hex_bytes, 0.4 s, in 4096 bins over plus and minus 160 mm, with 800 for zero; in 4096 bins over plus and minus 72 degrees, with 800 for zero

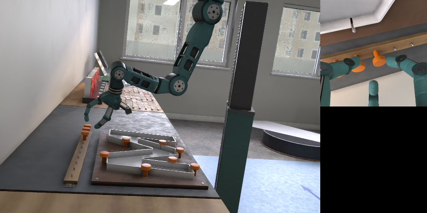R -239 340 1264, -46 85 -26, -39 -46 -80, 51, tips 0 -34 152, 29 17 153, -29 17 153. Base. Camera 422, 2 19 98, 99 -11 0

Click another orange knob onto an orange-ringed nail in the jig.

55A67E86C9839C451EA71800800800800800800800800800800800800
